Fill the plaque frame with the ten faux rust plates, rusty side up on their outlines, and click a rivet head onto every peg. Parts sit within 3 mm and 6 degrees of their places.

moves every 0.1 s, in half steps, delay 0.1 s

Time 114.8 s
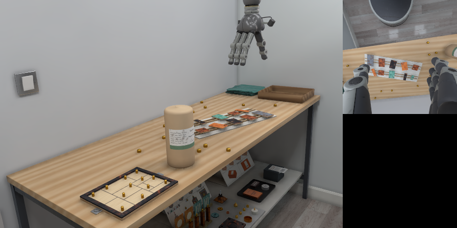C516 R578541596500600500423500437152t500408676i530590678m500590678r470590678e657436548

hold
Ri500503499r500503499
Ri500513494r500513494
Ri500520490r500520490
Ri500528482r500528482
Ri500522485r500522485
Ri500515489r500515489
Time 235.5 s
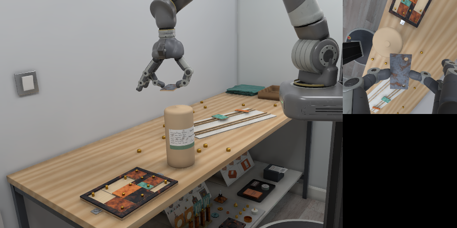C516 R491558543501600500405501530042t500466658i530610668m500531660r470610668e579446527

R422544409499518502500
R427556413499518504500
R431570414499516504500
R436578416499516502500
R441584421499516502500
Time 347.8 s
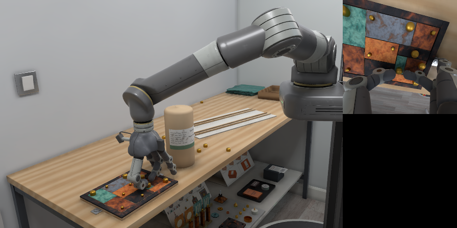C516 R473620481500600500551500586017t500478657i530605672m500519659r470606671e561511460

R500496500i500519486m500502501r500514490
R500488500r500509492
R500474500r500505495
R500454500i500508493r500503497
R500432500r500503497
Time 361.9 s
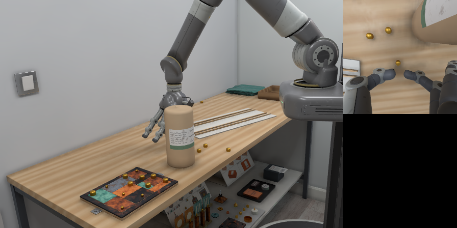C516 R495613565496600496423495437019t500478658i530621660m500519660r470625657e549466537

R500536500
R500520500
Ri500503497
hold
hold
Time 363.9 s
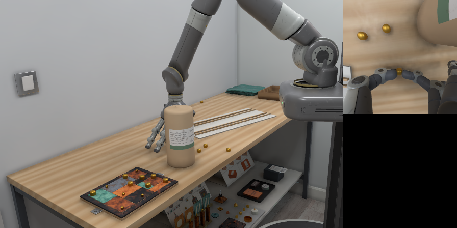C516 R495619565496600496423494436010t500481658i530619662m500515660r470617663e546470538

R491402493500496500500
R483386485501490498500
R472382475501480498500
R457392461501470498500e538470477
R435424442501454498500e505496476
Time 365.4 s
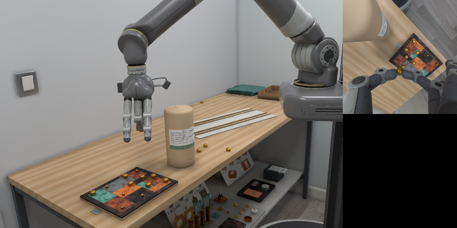C516 R468582501500600496500496400010t500482658i530616664m500515660r470615664e554464515

R500512380500484500500
R501532394498486499500e489534451
R501552415498488501500
R502566440499490502500
R501572459
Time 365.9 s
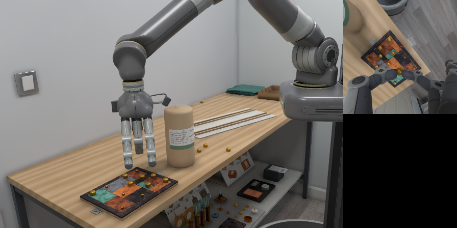C516 R469591472501600496514496401010t500482658i530616664m500515660r470615664e551472502

R499572475498496501500
R500570485
R500564494
R501558496
R501550498500500500500
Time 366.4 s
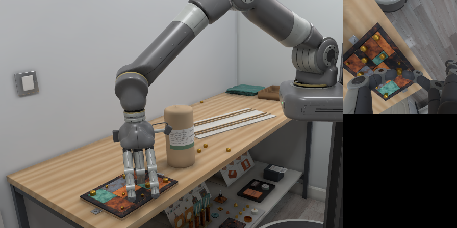C516 R469611466501600495516495401010t500482658i530616664m500515660r470615664e544484497

R500538500
R500520500
R502506501
hold
hold
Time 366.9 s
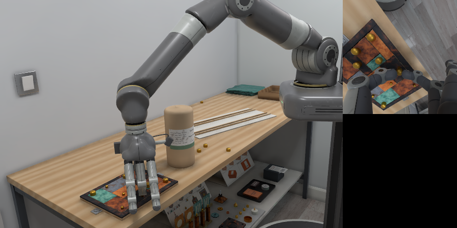C516 R469617466501600495516495401010t500482658i530616664m500515660r470615664e542488496

R502502501m500495497
R504506501t500504498i500497502m500493496r500498502
R502508501t500506497i500492505m500489494r500493505
R500510500i500492505r500492505
R500510500i500492505r500492505
R500510500i500492505r500492505
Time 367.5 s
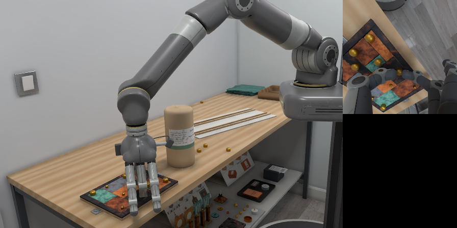C516 R469619466501600495516495401010t500481658i530610668m500514660r470610668e542488496

R500512500i500492505r500492505
R500518500i500492505r500492505
R500522500i500492504r500493503
R502524501
hold
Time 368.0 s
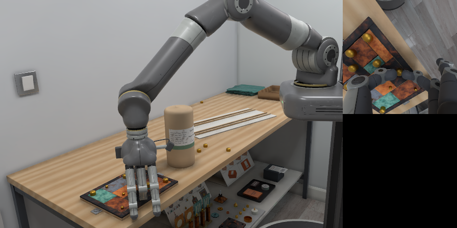C516 R469621466500600495516495401010t500481657i530598675m500514659r470598675e541490496

R502522501t500507498i500498501m500490496r500498501
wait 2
R502514501t500503499m500494498
R502506501t500500501i500501500m500499500r500501499
R502498501t500498500m500501500
R502492501t500497500m500503500e505494495
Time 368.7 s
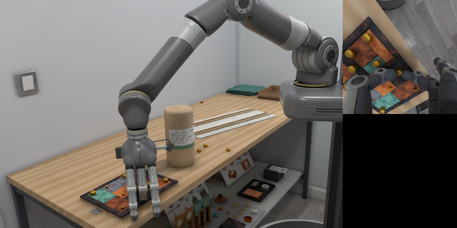C516 R469621466500600495516495401010t500481657i530595676m500515658r470595676e541489496

R500492500t500496500
Rt500498500i500501499m500503500r500502499
Rt500498501i500514492m500503501r500515492
Ri500521487m500503501r500520489
R502498501i500520487r500517490
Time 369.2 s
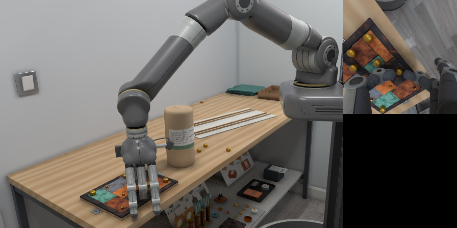C516 R469620466501600495516495401017t500478657i530599675m500518659r470599674e542489496

R502488501i500515489r500514490
R500474500i500510492r500510492
R505456504500498500500
R514440508t500501500i500504497r500505496
R542430520498496501500m500500501
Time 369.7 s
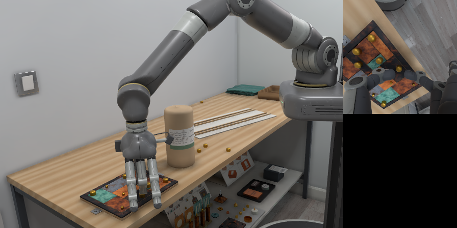C516 R470614467501600495517495402020t500477658i530623659m500520659r470622659e543485497

R570432530498490501500
R596452543498488501500
R609476549498486501500m500499500
R615492551498486501500e565432535
R616498553499486502500
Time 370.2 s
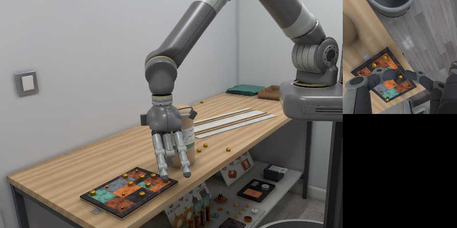C516 R490600476499600493526493404019t500478657i530625657m500520660r470625657e558463506

R616500553499484502500
R614500553498484501500
R613500555498486501500
R610500558498486501500
R595500575498486501500
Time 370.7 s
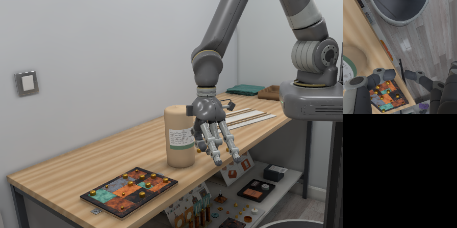C516 R522600490496599490540492409019t500478657i530625657m500520660r470625657e576449518

R574502593498486501500
R534502609499490502500e524486548
R494500617500494500500e505496543
R461500616
R442502612
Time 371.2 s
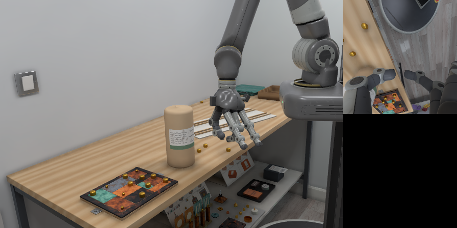C516 R536599519495599487550492414019t500478657i530625657m500520660r470625657e584443535

R437508607
R441516600
R449532585
R461546566
R474556542e447538549
